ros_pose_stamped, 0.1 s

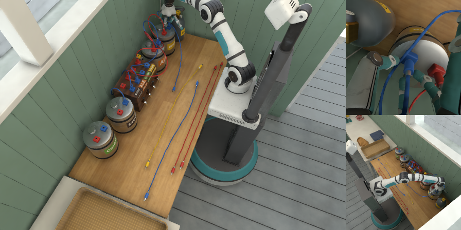R 662 -389 233, 8 -5 -99, 54 84 0, 37, tips 0 -26 147, 116 -38 126, 15 22 147, -16 22 147, -101 -32 140. Base. Camera 66 958 1395, 20 -47 -86, -92 -38 0
pose: {position: {x: 0.6624, y: -0.3891, z: 0.2331}, orientation: {x: 0.283, y: 0.958, z: -0.015, w: 0.048}}
gripper: {position: 0.0368}
thumb: {thumb_x: 0.0000, thumb_y: -0.0260, thumb_z: 0.1468}
index: {index_x: 0.1162, index_y: -0.0379, index_z: 0.1257}
middle: {middle_x: 0.0154, middle_y: 0.0215, middle_z: 0.1465}
ring: {ring_x: -0.0158, ring_y: 0.0216, ring_z: 0.1468}
little: {little_x: -0.1006, little_y: -0.0324, little_z: 0.1396}
base: {forward: 0.0000, left: 0.0000, turn_left: 0.000}

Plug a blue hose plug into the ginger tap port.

pose: {position: {x: 0.6615, y: -0.3874, z: 0.2318}, orientation: {x: 0.282, y: 0.958, z: -0.015, w: 0.048}}
gripper: {position: 0.0367}
thumb: {thumb_x: 0.0000, thumb_y: -0.0253, thumb_z: 0.1460}
index: {index_x: 0.1165, index_y: -0.0379, index_z: 0.1254}
middle: {middle_x: 0.0155, middle_y: 0.0219, middle_z: 0.1466}
ring: {ring_x: -0.0158, ring_y: 0.0214, ring_z: 0.1468}
little: {little_x: -0.1006, little_y: -0.0323, little_z: 0.1398}
